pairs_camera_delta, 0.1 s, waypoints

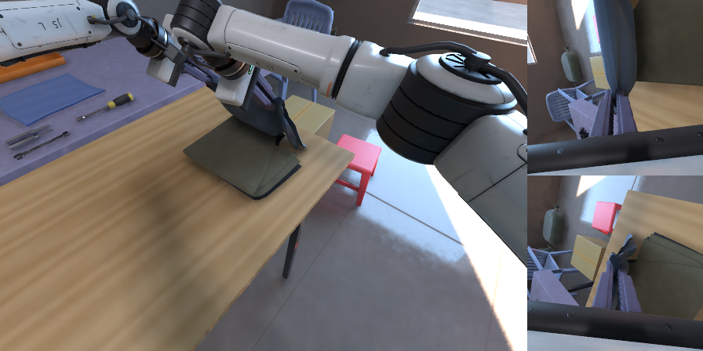R 15 -174 538, 39 11 91, -32 95 2, 8. L -139 -263 615, 43 3 90, -43 89 17, 6. Base. Head 3 49. Camera 497, 0 -65 -76

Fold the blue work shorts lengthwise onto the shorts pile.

R: position x=-5 y=+6 z=-3 rotation rx=-1.5 ry=-0.8 rz=+0.7 grip=-2 | L: position x=-6 y=+5 z=-3 rotation rx=+0.6 ry=+0.3 rz=-0.2 grip=-2 | base forward=+0 left=+0 turn_left=+0.0 | head pan=+0.1 tilt=+0.0
